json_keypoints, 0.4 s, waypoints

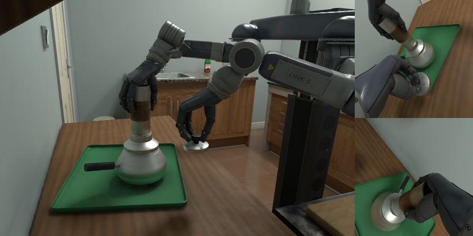R 578 -24 231, 3 0 -100, 97 24 3, 48, tips 17 15 124, 21 78 125, 3 79 125, -13 72 121, -27 88 110. L 480 136 187, 0 -1 -100, -59 80 -1, 17, tips 15 -30 124, 21 -62 125, 4 -62 126, -12 -57 121, -28 -59 109. Base. Camera 792 684 422, -41 -87 -29, -91 42 2
{"right": {"points": [574.2, -24.9, 350.8, 544.4, -32.8, 230.0, 610.7, -16.2, 231.8], "thumb": [16.7, 14.8, 124.0], "index": [21.2, 77.7, 125.2], "middle": [3.0, 78.7, 125.1], "ring": [-12.9, 72.0, 121.3], "little": [-27.4, 87.8, 109.6]}, "left": {"points": [480.2, 137.2, 306.6, 469.1, 151.2, 186.5, 491.0, 121.5, 186.7], "thumb": [14.6, -30.4, 124.4], "index": [21.3, -62.3, 125.0], "middle": [4.4, -62.4, 125.5], "ring": [-12.5, -56.9, 121.1], "little": [-27.6, -58.9, 109.0]}, "base": [0.0, 0.0, 0.000]}

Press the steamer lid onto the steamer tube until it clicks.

{"right": {"points": [578.3, -27.6, 349.5, 552.5, -34.8, 229.5, 604.8, -22.0, 229.5], "thumb": [16.8, 37.3, 120.2], "index": [20.4, 66.2, 123.9], "middle": [3.9, 70.4, 123.8], "ring": [-12.6, 68.8, 120.7], "little": [-27.5, 89.0, 109.6]}, "left": {"points": [483.5, 137.0, 305.9, 476.7, 145.0, 185.9, 489.6, 127.5, 186.0], "thumb": [15.7, -53.9, 116.3], "index": [20.0, -50.4, 120.4], "middle": [4.9, -50.2, 120.4], "ring": [-12.4, -57.0, 121.1], "little": [-27.5, -58.9, 109.0]}}
